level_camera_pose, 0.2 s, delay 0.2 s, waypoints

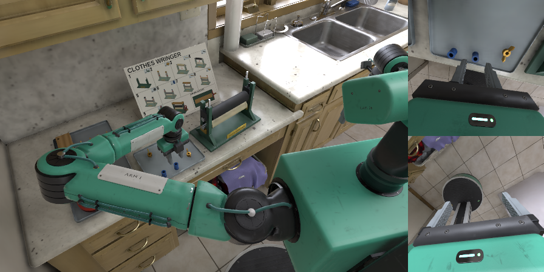R 515 577 624, 0 100 0, 98 0 20, 110. L -115 783 615, 0 100 0, 77 0 64, 40. Base. Camera 856, 0 73 68, 100 0 0
R629644406500600500598500520110 L471696404500600500577500564040 B500500500

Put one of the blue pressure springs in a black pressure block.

L470701404501600499577500564035
